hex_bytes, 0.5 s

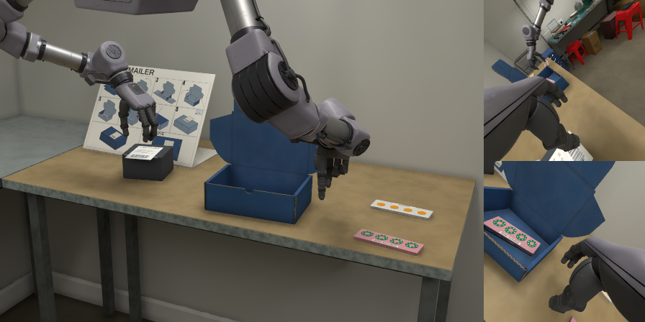R 199 520 1354, 0 100 0, 20 0 98, 66, tips 15 6 124, 24 87 125, 5 87 125, -11 40 66, -27 37 59. L -278 459 1581, 1 100 -1, -82 1 58, 66, tips 15 -7 125, 24 -87 125, 5 -87 126, -11 -40 66, -27 -38 59. Base. Camera 1415, 0 32 95, 100 -1 0

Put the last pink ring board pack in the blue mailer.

2D25AF8908078039864FA80080080080080080080080080080080080080080080080080080080080080050A800800800800800800800800800800800800800800800800800800
